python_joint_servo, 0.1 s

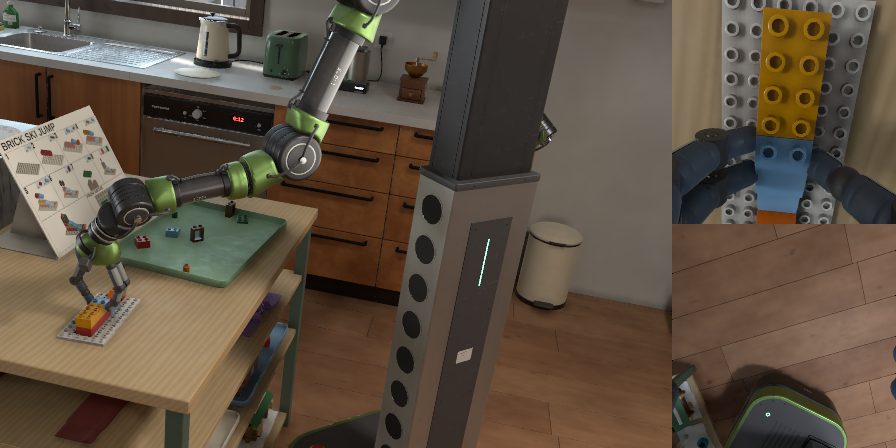R joints 67 4 89 40 -96 81, 307 -570 98, 4 -6 -100, -83 -56 0, 126, tips 0 -75 146, 12 74 147, -12 74 147. L joints 85 14 67 27 -52 133, 164 728 45, -3 -3 -100, 66 75 -4, 25, tips 0 21 144, 12 -22 146, -12 -22 146. Torso joints 771. Base. Camera -1173 1130 814, 75 -54 -38, -54 -83 12
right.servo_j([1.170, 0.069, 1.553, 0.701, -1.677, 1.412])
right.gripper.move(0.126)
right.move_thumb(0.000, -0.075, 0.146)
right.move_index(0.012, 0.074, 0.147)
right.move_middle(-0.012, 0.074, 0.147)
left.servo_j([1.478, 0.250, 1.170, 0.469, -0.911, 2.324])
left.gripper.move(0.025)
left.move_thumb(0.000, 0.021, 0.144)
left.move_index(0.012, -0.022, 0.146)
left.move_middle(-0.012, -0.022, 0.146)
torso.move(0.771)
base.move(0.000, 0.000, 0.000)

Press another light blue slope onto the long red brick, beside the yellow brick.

right.servo_j([1.169, 0.066, 1.559, 0.700, -1.677, 1.415])
left.servo_j([1.477, 0.263, 1.114, 0.483, -0.874, 2.301])
left.gripper.move(0.011)
left.move_thumb(0.000, 0.000, 0.136)
left.move_index(0.012, -0.003, 0.140)
left.move_middle(-0.012, -0.003, 0.140)
